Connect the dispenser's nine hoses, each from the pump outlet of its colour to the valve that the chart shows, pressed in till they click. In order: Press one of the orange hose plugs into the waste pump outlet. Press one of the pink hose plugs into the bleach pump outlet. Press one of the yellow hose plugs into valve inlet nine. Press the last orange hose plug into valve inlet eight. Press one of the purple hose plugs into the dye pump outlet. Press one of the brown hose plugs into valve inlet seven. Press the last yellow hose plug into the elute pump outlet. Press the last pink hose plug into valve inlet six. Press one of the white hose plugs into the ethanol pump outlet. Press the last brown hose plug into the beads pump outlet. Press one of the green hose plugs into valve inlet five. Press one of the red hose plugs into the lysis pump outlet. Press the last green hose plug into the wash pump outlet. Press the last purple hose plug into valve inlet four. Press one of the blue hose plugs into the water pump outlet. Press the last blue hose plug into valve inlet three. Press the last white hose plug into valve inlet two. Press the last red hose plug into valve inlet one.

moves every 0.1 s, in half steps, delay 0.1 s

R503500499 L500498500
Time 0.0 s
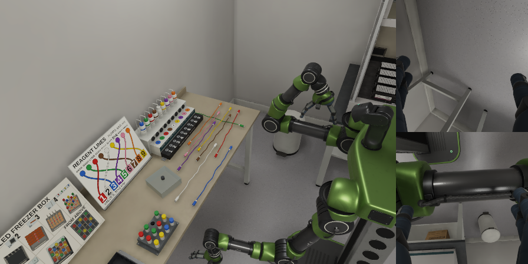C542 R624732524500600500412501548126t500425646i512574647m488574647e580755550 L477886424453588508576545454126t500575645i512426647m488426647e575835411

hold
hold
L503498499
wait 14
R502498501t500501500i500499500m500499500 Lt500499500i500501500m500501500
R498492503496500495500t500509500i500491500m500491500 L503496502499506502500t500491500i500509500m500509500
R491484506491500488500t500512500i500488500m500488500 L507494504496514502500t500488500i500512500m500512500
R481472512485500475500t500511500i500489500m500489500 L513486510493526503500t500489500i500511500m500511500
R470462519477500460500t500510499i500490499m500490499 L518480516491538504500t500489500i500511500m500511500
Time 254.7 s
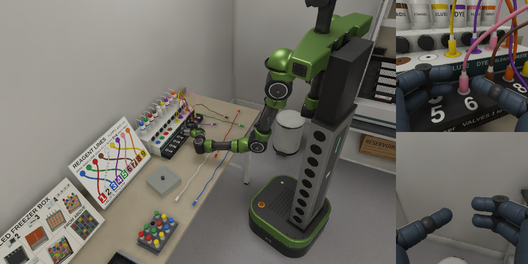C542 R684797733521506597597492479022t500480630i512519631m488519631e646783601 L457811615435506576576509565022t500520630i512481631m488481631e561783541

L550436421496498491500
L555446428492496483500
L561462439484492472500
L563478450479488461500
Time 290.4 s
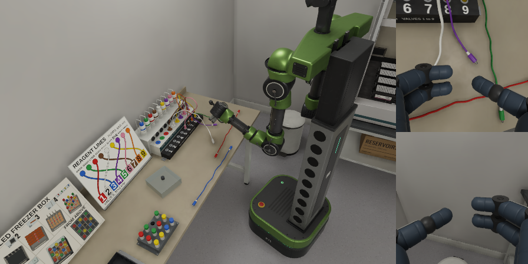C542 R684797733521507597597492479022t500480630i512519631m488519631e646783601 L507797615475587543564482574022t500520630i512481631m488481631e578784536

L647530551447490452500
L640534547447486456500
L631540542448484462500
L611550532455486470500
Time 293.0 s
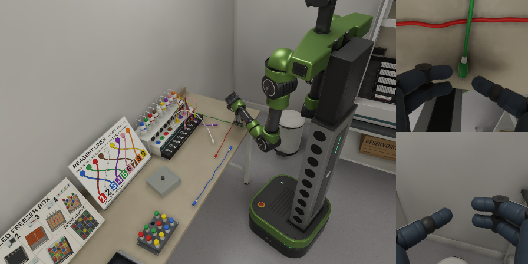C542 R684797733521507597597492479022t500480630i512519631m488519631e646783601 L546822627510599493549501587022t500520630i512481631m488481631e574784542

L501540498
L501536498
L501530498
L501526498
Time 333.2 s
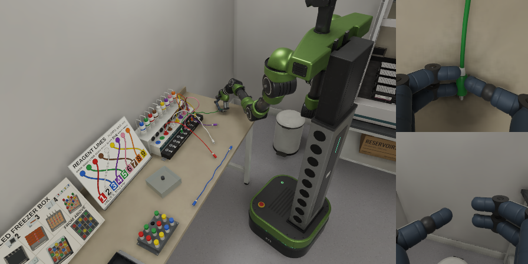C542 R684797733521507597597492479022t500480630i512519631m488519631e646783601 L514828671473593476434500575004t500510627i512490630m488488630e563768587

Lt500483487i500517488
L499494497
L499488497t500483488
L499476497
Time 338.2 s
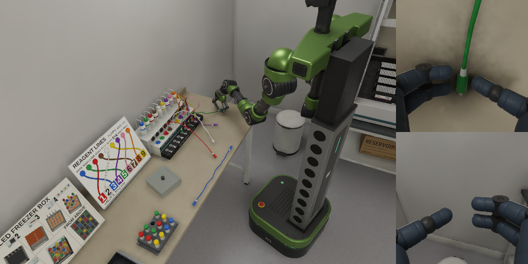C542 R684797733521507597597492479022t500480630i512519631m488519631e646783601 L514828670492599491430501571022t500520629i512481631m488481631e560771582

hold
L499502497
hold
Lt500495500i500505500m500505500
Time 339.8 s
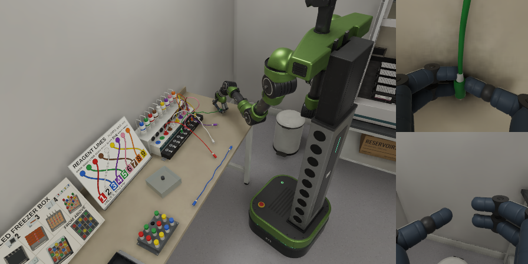C542 R684797733521507597597492479022t500480630i512519631m488519631e646783601 L513829670492599491430501571004t500510627i512489630m488487630e560771582

L501492498
L501482498
L501470498
L499462497
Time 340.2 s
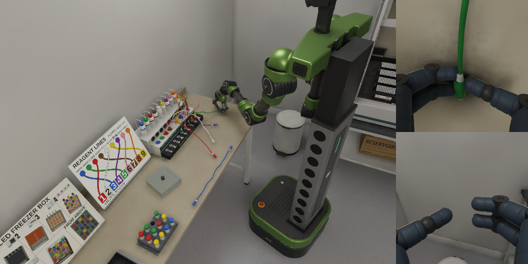C542 R684797733521507597597492479022t500480630i512519631m488519631e646783601 L514828671492599491430501571004t500510627i512490630m488487630e560771582

L499456497
L499458497
L499464497
L499474497
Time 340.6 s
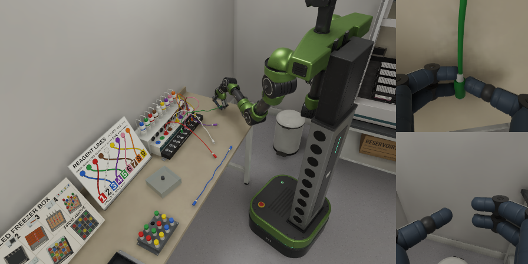C542 R684797733521507597597492479022t500480630i512519631m488519631e646783601 L513822671492599491430501571004t500510627i512490630m488487630e560771582

hold
hold
hold
hold
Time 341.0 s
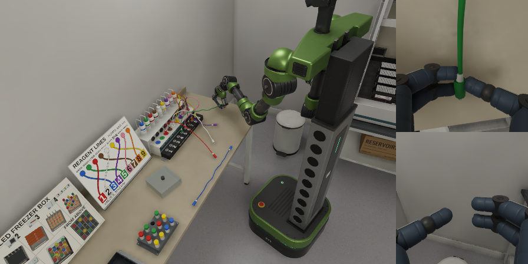C542 R684797733521507597597492479022t500480630i512519631m488519631e646783601 L513819670492599491430501571004t500510627i512490630m488487630e560771582

L501508498
L501518498
L502532497
L502542497
L500544496
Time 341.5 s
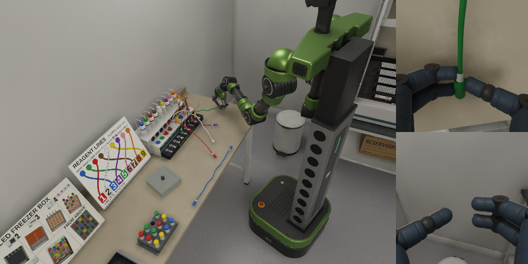C542 R684797733521507597597492479022t500480630i512519631m488519631e646783601 L513822671492599491430501571004t500510627i512490630m488487630e560771582

L499536497t500481486i500516490
L499524497t500487491i500511494m500513493
Lt500499499i500500499m500502498
Lt500509502i500492500m500495500
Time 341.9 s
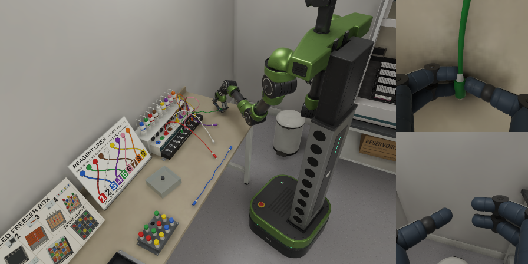C542 R684797733521507597597492479022t500480630i512519631m488519631e646783601 L513828670492599491430501571005t500510627i512489630m488487630e560771582

Lt500510503i500491501m500494501
Lt500510503i500491501m500493501
Lt500505502i500496501m500496501
Lt500501500i500499500m500499500
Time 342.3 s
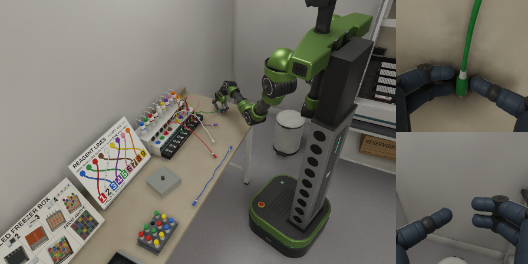C542 R684797733521507597597492479022t500480630i512519631m488519631e646783601 L513829670492599491430501571020t500519629i512482630m488482631e560771582

L501494498i500501500
L501474498
L501452498
L501434498
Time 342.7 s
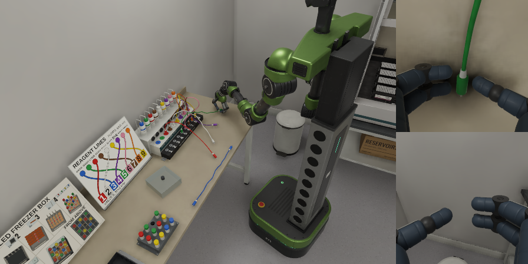C542 R684797733521507597597492479022t500480630i512519631m488519631e646783601 L514828670492599491430501571023t500521630i512481631m488481631e560771582

L499432497
L499448497
L499470497
hold
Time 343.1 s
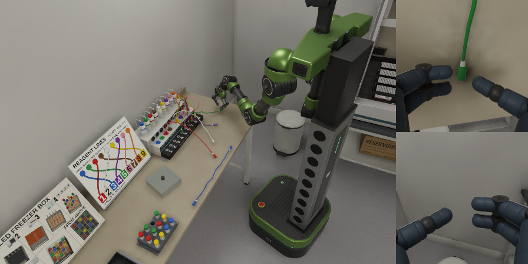C542 R684797733521507597597492479022t500480630i512519631m488519631e646783601 L514818670492599491430501571023t500521629i512481631m488481631e560771582

hold
hold
hold
L499504497499500502500
L499510497495498504500
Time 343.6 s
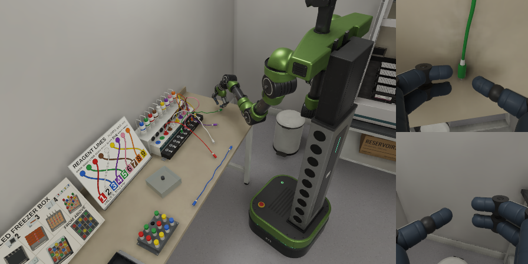C542 R684797733521507597597492479022t500480630i512519631m488519631e646783601 L514817670492599491430501571023t500521629i512481631m488481631e560771582

L499524497494498506500
L499534497493498508500
L500542496
L499542497
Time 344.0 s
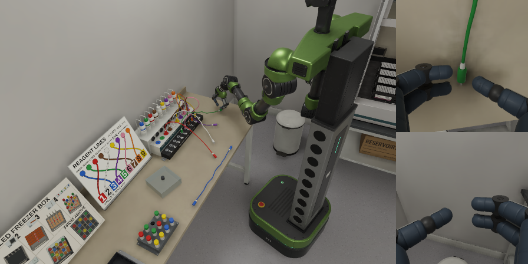C542 R684797733521507597597492479022t500480630i512519631m488519631e646783601 L513821670489599488429501571023t500521629i512481631m488481631e561770583

L499540497
L499536497
L499526497
L501516498
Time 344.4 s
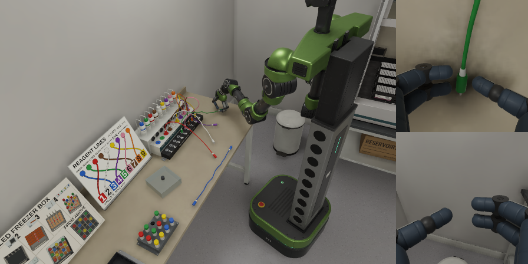C542 R684797733521507597597492479022t500480630i512519631m488519631e646783601 L513827670488598487429501571023t500521629i512481631m488481631e561770583

hold
L501502498
hold
Lt500496500i500504500m500504500
Lt500495500i500505500m500505500
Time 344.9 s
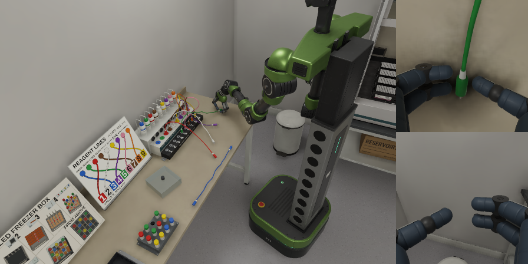C542 R684797733521507597597492479022t500480630i512519631m488519631e646783601 L513829670488598487429501571022t500521629i512481631m488481631e561770583

Lt500495500i500505500m500505500
Lt500495500i500505500m500505500
Lt500495500i500505500m500505500
Lt500495500i500505500m500505500
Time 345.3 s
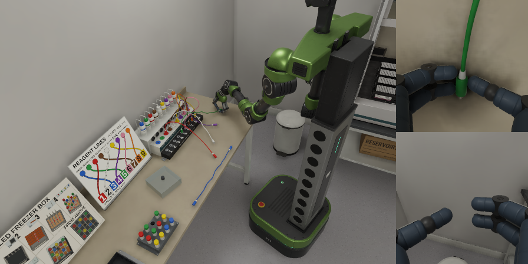C542 R684797733521507597597492479022t500480630i512519631m488519631e646783601 L513829670488598487429501571011t500515630i512487631m488486631e561770583

Lt500501500i500505500m500500499
Lt500491494i500506496m500507496
Lt500482486i500513491m500515491
Lt500476480i500518488m500520488
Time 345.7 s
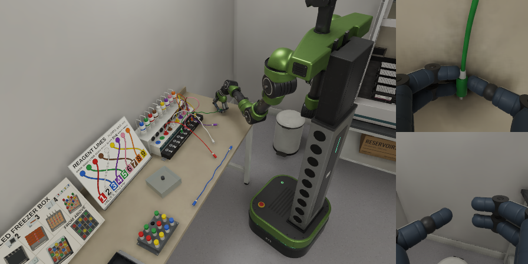C542 R684797733521507597597492479022t500480630i512519631m488519631e646783601 L513829670488598487429501571007t500513629i512490631m488488631e561770583

Lt500478482i500517489
hold
Lt500480485
L499494497
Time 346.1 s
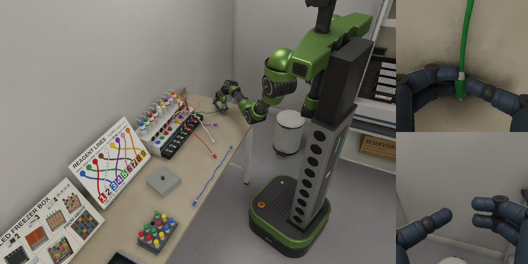C542 R684797733521507597597492479022t500480630i512519631m488519631e646783601 L513829670488598487429501571005t500511627i512490630m488488630e561770583

L499486497
L499476497
L499466497
L502458497
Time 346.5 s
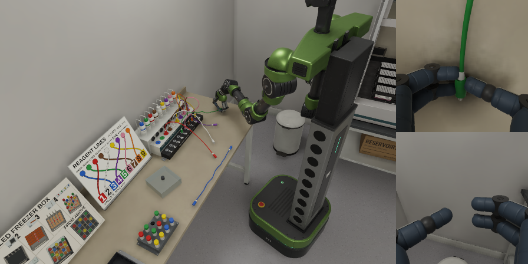C542 R684797733521507597597492479022t500480630i512519631m488519631e646783601 L513827670488598487429501571005t500511627i512490630m488488630e561770583

L501456498
L501460498
L499470497
L499480497
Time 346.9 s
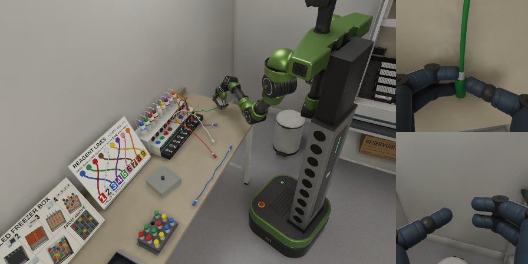C542 R684797733521507597597492479022t500480630i512519631m488519631e646783601 L513820670488598487429501571005t500511627i512490630m488488630e561770583

hold
hold
hold
hold
L500492493502496497500
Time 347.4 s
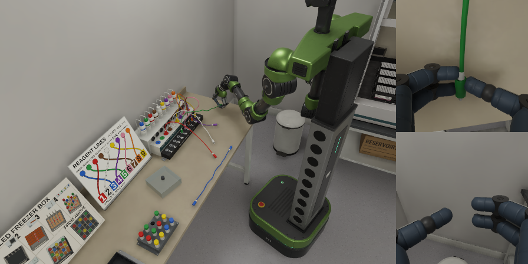C542 R684797733521507597597492479022t500480630i512519631m488519631e646783601 L513819670488598487429501571005t500511627i512490630m488488630e561770584

L500484488505490491500
L500468481510480483500
L503454476515470476500
L503438469521458466500
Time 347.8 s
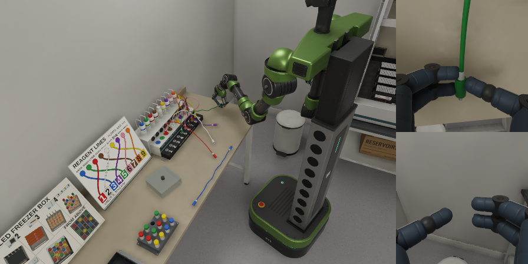C542 R684797733521507597597492479022t500480630i512519631m488519631e646783601 L513816669495599490425503566005t500511627i512490630m488488630e560771583

L506426464523448458500
L503420457527442451500
L502422454528438449500
L500428451529436448500
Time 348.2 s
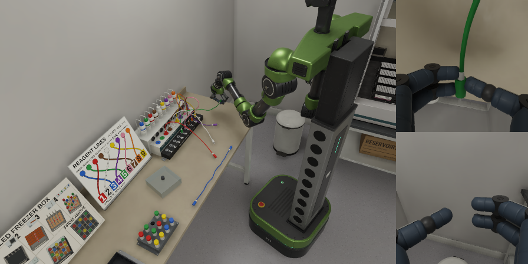C542 R684797733521507597597492479022t500480630i512519631m488519631e646783601 L515805664518598505411514544005t500511627i512490630m488488630e557772579

L497434451529436448500
L493442449528436449500
L491448450527436448500
L489454449527434448500
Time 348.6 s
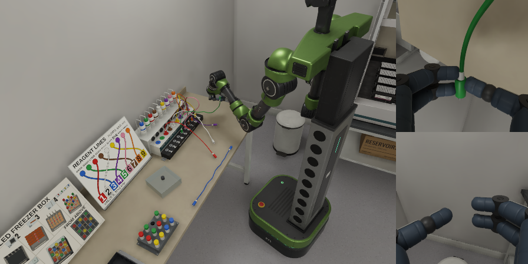C542 R684797733521506597597492479022t500480630i512519631m488519631e646783601 L514794657538587531408535515005t500511627i512490630m488488630e554774573

L486458450527434448500
L484462448527434448500
L484466448525436447500
L483466447525436447500
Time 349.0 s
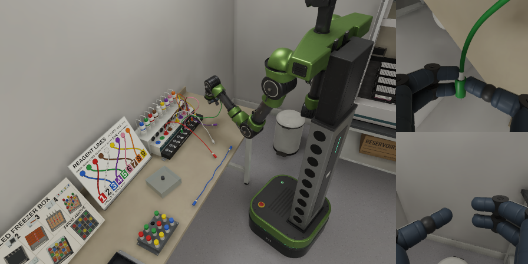C542 R684797733521506597597492479022t500480630i512519631m488519631e646783601 L512787650544568558421560490005t500511627i512490630m488488630e553777564

L481468446525436447500
L479470445525436447500
L477472442525436447500
L475472438526436446500
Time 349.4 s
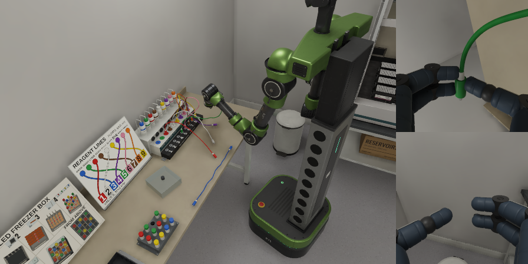C542 R684797733521506597597492479022t500480630i512519631m488519631e646783601 L509782642536547581448582476005t500511627i512490630m488488630e557780554

L473472437526436446500
L469474432525438443500
L466474428525440443500
L463476426526440441500
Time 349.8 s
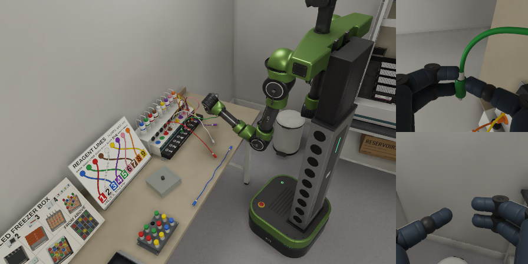C542 R684797733521506597597492479022t500480630i512519631m488519631e646783601 L504777632516526595484596476005t500511627i512490630m488488630e564783545

L460476424528440442500
L455480419529442440500
L450480416530442439500
L445484413533444438500
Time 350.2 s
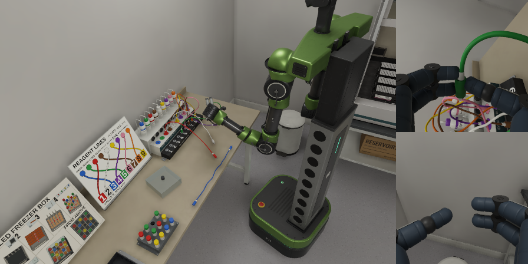C542 R684797733521506597597492479022t500480630i512519631m488519631e646783601 L496773620490510599522597492005t500511627i512490630m488488630e572784539

L439486412533446438500
L430488406534448436500
L422490401536450437500
L413492396536454437500
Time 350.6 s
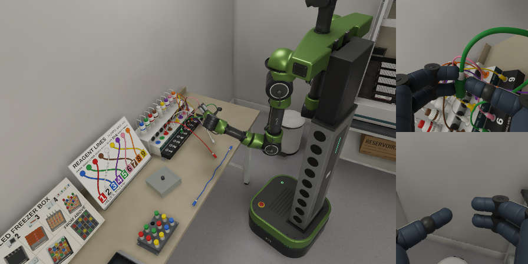C542 R684797733521506597597492479022t500480630i512519631m488519631e646783601 L485771606463502593552583519005t500511627i512490630m488488630e577784537

L407496392536458440500
L399500392536462445500
L392504392535466446500
L388510395535470451500
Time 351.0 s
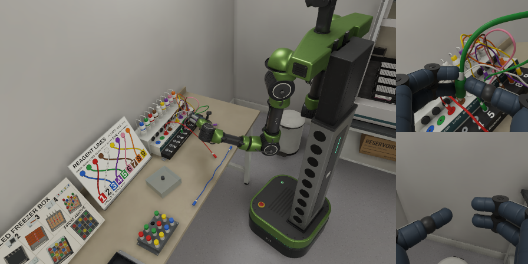C542 R684797733521506597597492479022t500480630i512519631m488519631e646783601 L470770589443500582568556547005t500511627i512490630m488488630e574784537

L387518401533472452500
L388532411532476459500
L392544423530478462500
L400558444526482469500
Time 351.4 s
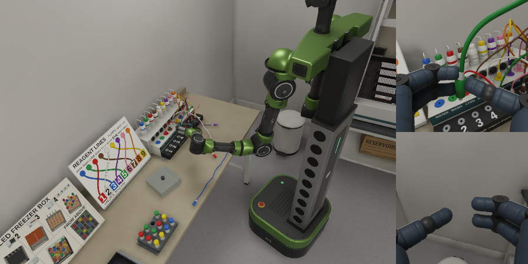C542 R684797733521506597597492479022t500480630i512519631m488519631e646783601 L451774574432502573571528565005t500511627i512490630m488488630e562783535

L409566466521486473500
L420570496517490480500
L429570520511492486500
L438564549
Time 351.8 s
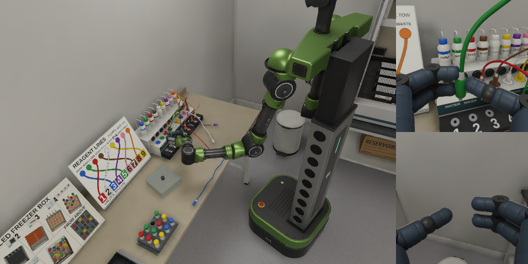C542 R683797733521506597597492479022t500480630i512519631m488519631e646783601 L436785569427504569569509572005t500511627i512490630m488488630e551780532

L443558566503498495500
L449552577
L454546575
L463540564
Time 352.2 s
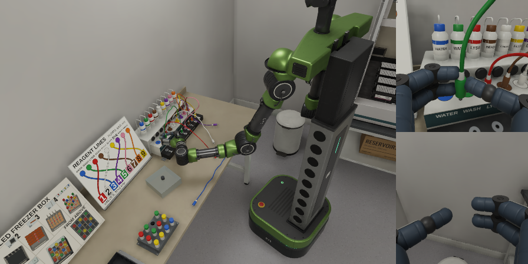C542 R683797733521506597597492479022t500480630i512519631m488519631e646783601 L426794579427505568568505573005t500511627i512490630m488488630e542777534

L472532551
L482522534
L489514519
hold
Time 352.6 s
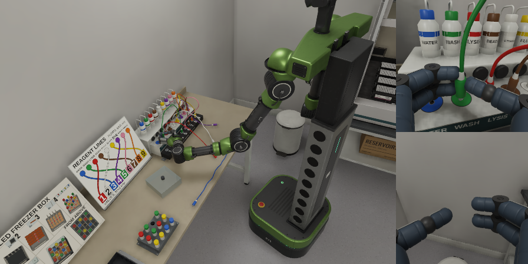C542 R683797733521506597597492479022t500480630i512519631m488519631e646783601 L422800587427505568568505573005t500511627i512490630m488488630e535774537

hold
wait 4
L503498502
hold
hold
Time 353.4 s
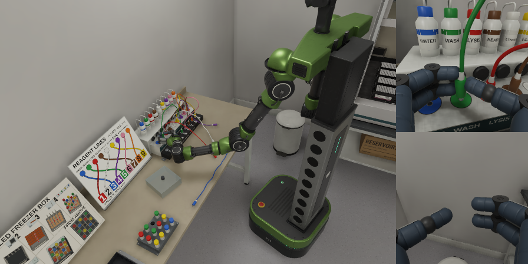C542 R684797733521506597597492479022t500480630i512519631m488519631e646783601 L421800588426505568568505573005t500511627i512490630m488488630e533773537

hold
hold
L499502502501498503500
L496506507
L492510509
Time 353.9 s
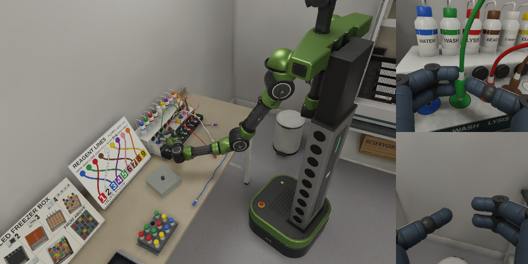C542 R684797733521506597597492479022t500480630i512519631m488519631e646783601 L421801588426505567568506573005t500511627i512490630m488488630e533774537

L492510509
L493510508
L494508506
L498508503
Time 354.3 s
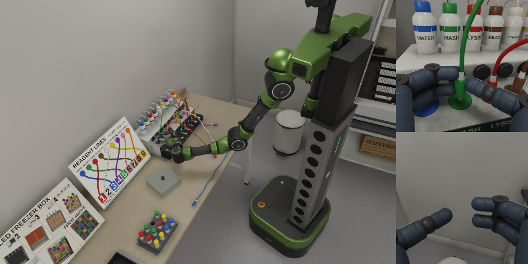C542 R683797733521506597597492479022t500480630i512519631m488519631e646783601 L419802589426504567567506574005t500511627i512490630m488488630e531772538

L502510501
L503514499
L503518499
L503524499
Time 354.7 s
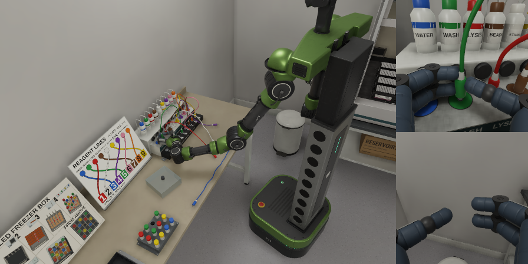C542 R684797733521506597597492479022t500480630i512519631m488519631e646783601 L419804590426504567567506574005t500511627i512490630m488488631e530772538

L503532499
L503536499
L503538499
L503538499
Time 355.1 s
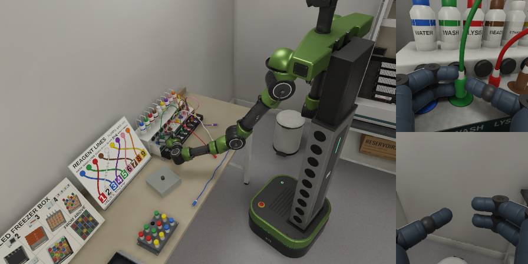C542 R684797733521506597597492479022t500480630i512519631m488519631e646783601 L419805590426503567567507574005t500511627i512489630m488488630e528770538

L503528499
L505518499499500497500
L505506499
L505498499
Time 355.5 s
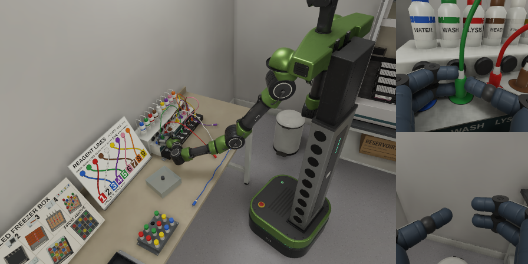C542 R684798733521507597597492479022t500480630i512519631m488519631e646783601 L419806590426503567567507574005t500511627i512489630m488488631e527770538

L504494498
L504492498
hold
hold
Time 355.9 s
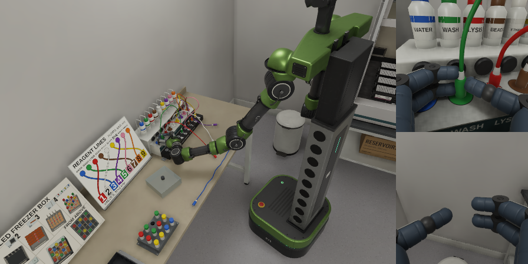C542 R683797733521506597597492479022t500480630i512519631m488519631e646783601 L419806590426505567567506574005t500510627i512489630m488488631e529771538

hold
hold
Lt500482487i500516490m500517489
Lt500492495i500506495m500508495
Lt500505501i500496499m500497499
